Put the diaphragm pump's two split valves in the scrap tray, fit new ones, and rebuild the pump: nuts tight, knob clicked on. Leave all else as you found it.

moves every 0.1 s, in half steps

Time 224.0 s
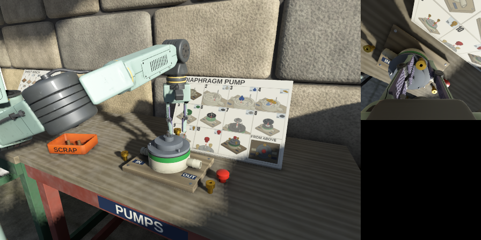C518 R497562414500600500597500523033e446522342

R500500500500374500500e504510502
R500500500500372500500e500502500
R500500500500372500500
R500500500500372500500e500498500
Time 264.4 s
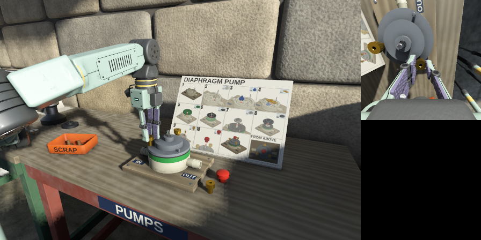C518 R475562400500600500434500425023e429519324

R500500503500626500500e501500502
R500500503500624500500e501500502
R501500502500626500500e504508499
R501500502500624500500e503502500
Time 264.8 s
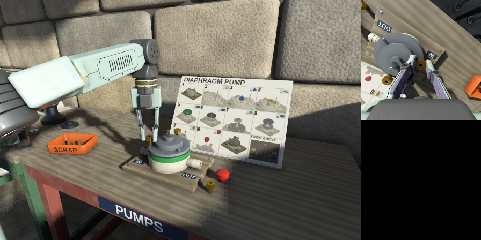C518 R475562400500600500400500504023e430519324

R501500502500626500500e500500500
R501500502500626500500e500500500
R501500502500628500500e500500500
R501500502500624500500e502502499
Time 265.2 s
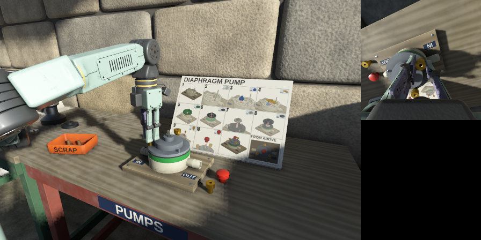C518 R475562400499600500440500580023e430519324

R501500502499624498500e500498500
R501500502499626498500e500500500
R500500500499626498500e497498500
R502500499500628500500e500502500
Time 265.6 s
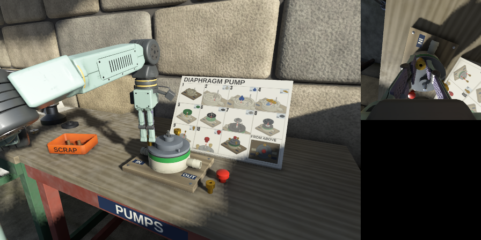C518 R475562400500600500525500597023e430519324

R502500499500626500500e500500500
R500500500500624500500e502504499
R500500500499626498500e502504499
R500500500499626498500e500498500
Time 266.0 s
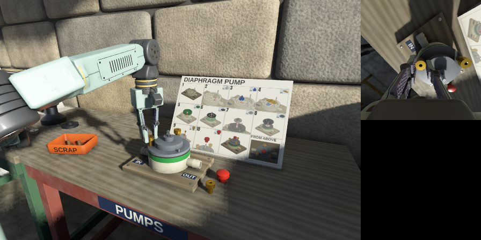C518 R475562400500600500591500541023e430519324

R500500500500624500500e497494500
R500500500500616500500e497496500
R500500500500576500500
R500500500500532500500
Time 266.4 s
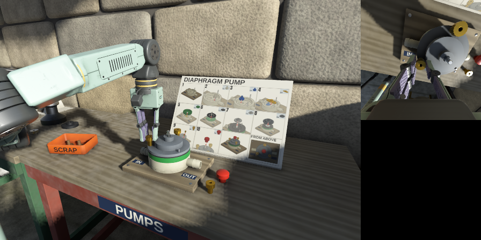C518 R475562400500600500597500476023e429518324

hold
hold
R500500500500496500510
R500500500500484500500
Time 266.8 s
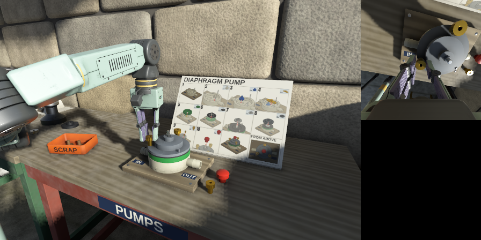C518 R475562400500600500597500477027e429518324

R500500500500444500500
R500500500500402500500
R500502500500378500500e512524498
R500500500500376500500e506514498
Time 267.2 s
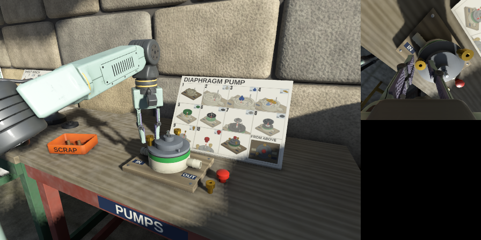C518 R475562400500600500590500544033e432523324

R499500498500374500500e502504499
R500500500500374500500e498496501
R500500500500376500500e500500500
R500500500500376500500e498496501
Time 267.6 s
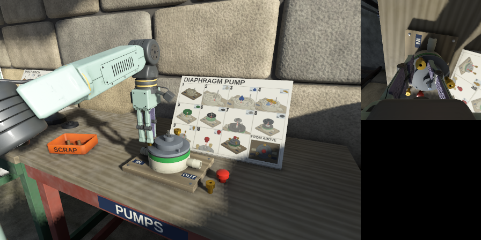C518 R475562400500600500523500597033e432524324

R500500500500376500500e501502502
R500500500500374500500e498496501
R500498500500374500500e500498500
R500500500500374500500e500500500
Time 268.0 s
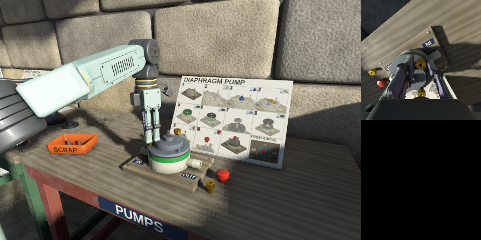C518 R475562400500600500439500579033e432523324

R500500500500374500500e497496500
R500500500500382500500e500502500
R500498500500424500500
R500500500500468500500
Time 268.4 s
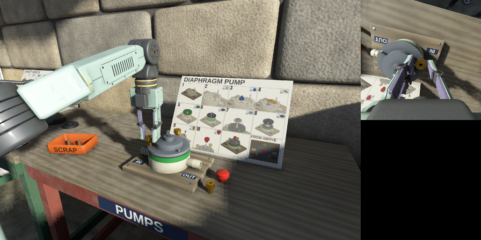C518 R475562400500600500403500523033e432524324

hold
hold
R500500500500506500477
R500500500500508500500
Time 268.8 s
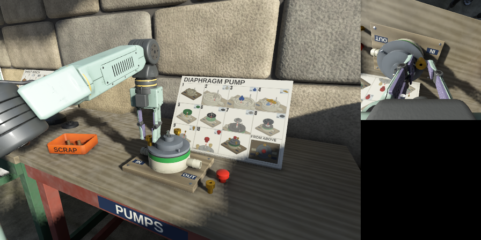C518 R475562400500600500403500524029e432524324

R500500500500510500500
R500500500500518500500
R500500500500554500500
R500500500500594500500
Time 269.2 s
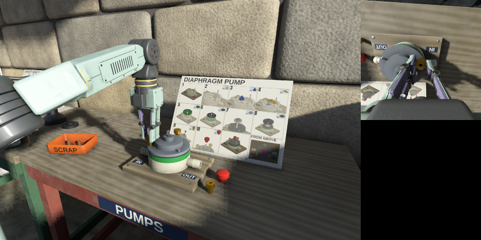C518 R475562400500600500413500550023e431522324

R500502500500618500500e490480500
R500502500500620500500e500498500
R500502500500620500500e500500500
R500502500500622500500e503504500
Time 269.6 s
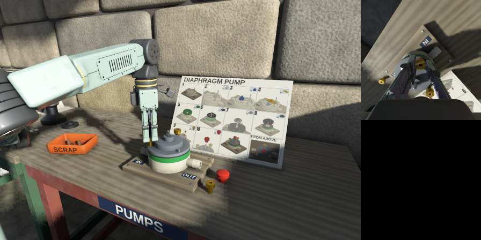C518 R475562400500600500481500598022e429519324

R500502500500618500500e500502500
R500502500500618500500e500500500
R500502500500620500500e500500500
R500502500500612500500e502504499
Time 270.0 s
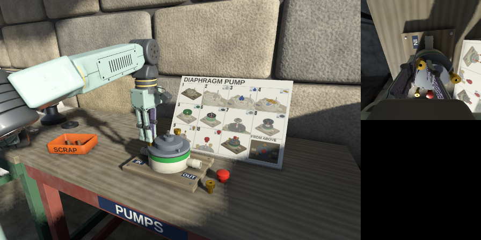C518 R475562400500600500561500579023e430519324

R500502500500574500500e503506500
R499500498500530500500
hold
hold
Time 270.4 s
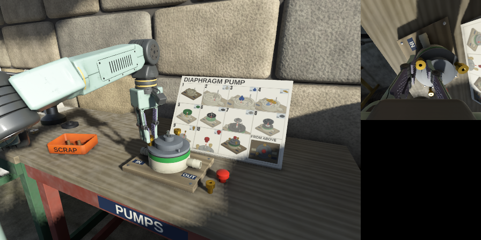C518 R475562400500600500576500564022e430520324

R500500500500548500500e498494501
R500500500500594500500e498494501
R498500501500616500500e498496501
R498500501501612502500e498496501
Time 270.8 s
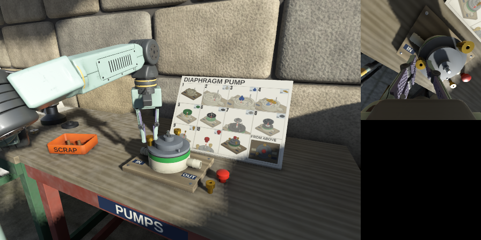C518 R475562400500600499600500508023e429519324

R500500503501572502500
R501500502500532500500
hold
R499500498500502500500
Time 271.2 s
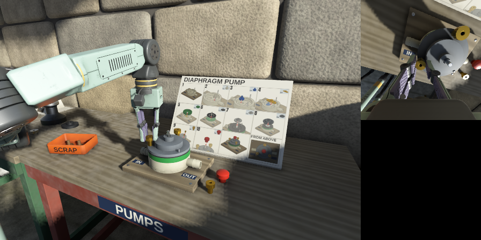C518 R475562400500600500599500486022e429518324

R499500498500500500514
hold
hold
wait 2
R500500500
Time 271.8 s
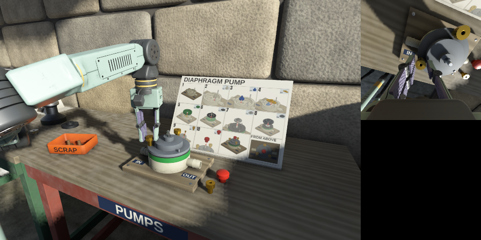C518 R475562400500600500599500486032e429518324

hold
hold
R500498500e503504500
R500488500e506508501
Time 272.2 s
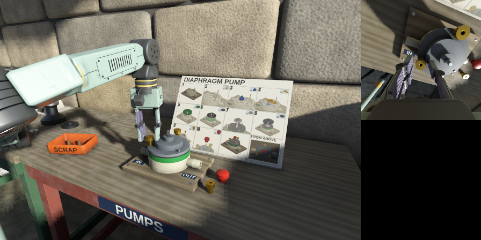C518 R475562400500600500599500486037e429518324

R500476500500496500500e510512502
R507460497500468500500e513510507
R517452489500438500500e510500510
R534458475500418500500e509502508
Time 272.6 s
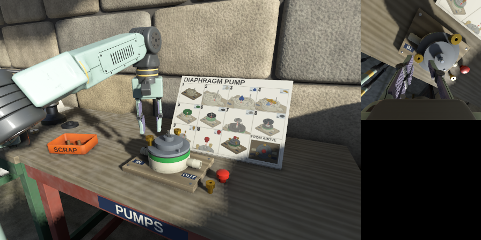C518 R477553398500600500599500515037e431520325

R552474463500408500500e502494506
R568494453500398500500e510514502
R574510448499390498500e520534502
R574526448499388498500
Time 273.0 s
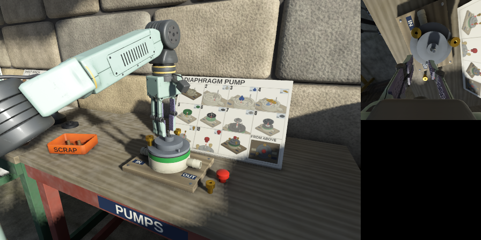C518 R491553389500600500563500578037e434523326

R574538448500386500500
R571544451500388500500e511526501
R570546449499388498500e507512502
R568544451498390497500e504500505
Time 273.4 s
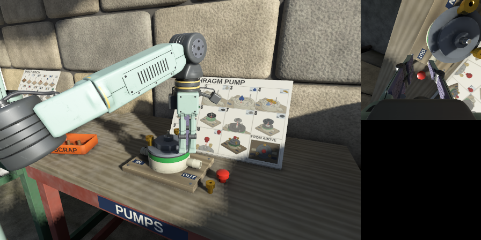C518 R505561378499600500488500599037e437529327

R568546453500392497500e508508507
R563546457500396497500e506500508
R554546462500402497500e509504508
R537538473499422498500e511514507
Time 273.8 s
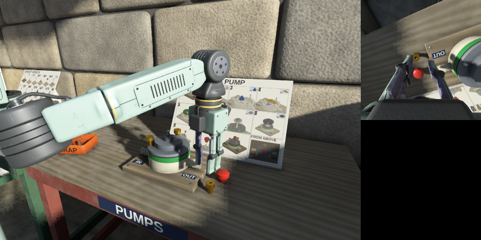C518 R517570369500600500426499567037e439530329

R523532484499442498500
R509520495499468498500
R503508498
hold
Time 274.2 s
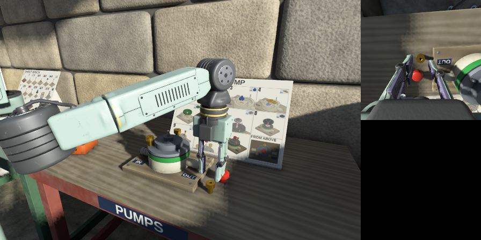C518 R519574368500600500414500551037e440533329

hold
R500516500
R500532500
R500538500
R500528500
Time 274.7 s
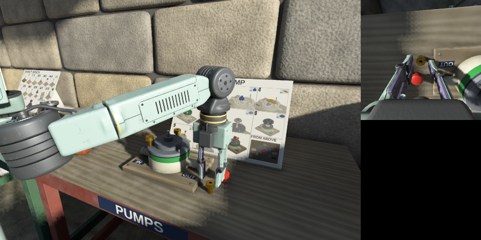C518 R519579368500600500414500551037e440535328

R500520500
R500516500
R500510500
hold
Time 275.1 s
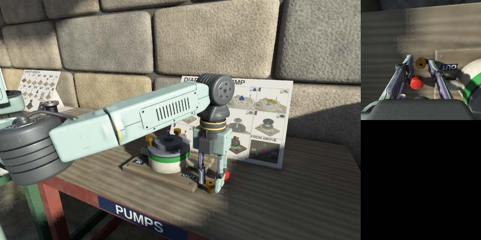C518 R519582368500600499414500551037e440537328

hold
R500500500500500500480
hold
hold
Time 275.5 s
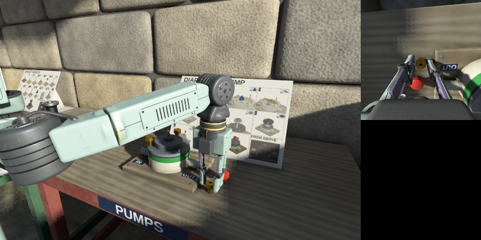C518 R519582368500600499414500551026e440537328

hold
hold
hold
R500498500
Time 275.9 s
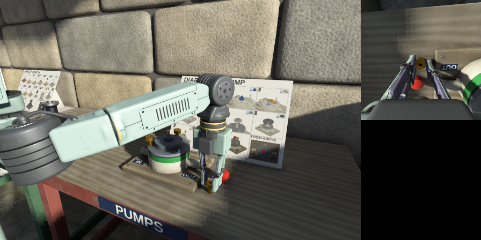C518 R519582368500600499414500551023e440537328

R500488500
R500474500
R500462500
R498454501500494500500
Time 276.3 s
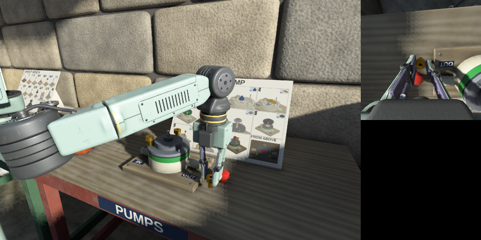C518 R519577368500600500414500551023e440535328

R495454504500462500500e495464507
R492454509500426500500e492460506
R483458517500402500500
R473460524501390502500
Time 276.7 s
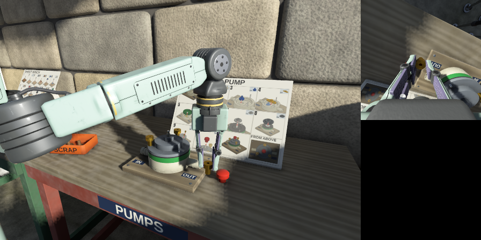C518 R517567371500600500400500499023e439528329

R467464529500388500500
R465466533500386500500e486470498
R460468537498384501500e487472500
R460470537498384501500e493484501
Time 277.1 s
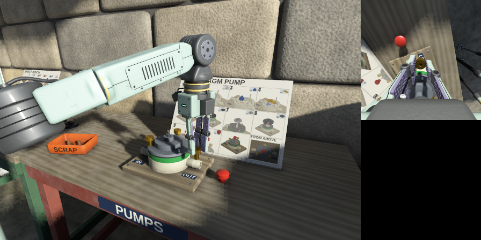C518 R509560378501600500433500426023e437524329

R460474537501386502500
R460474537501386502500e493484501
R463480534500392500500e493482501
R470484529498398501500
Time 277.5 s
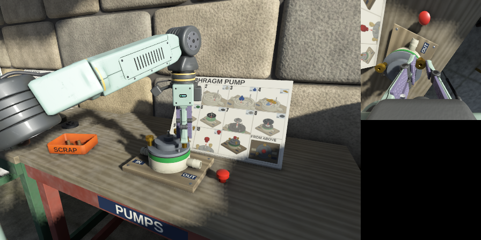C518 R501556385501600500506500400023e436522329

R476494522500416503500
R486502514501436502500
R492508509500448500500
R494510505500460500500
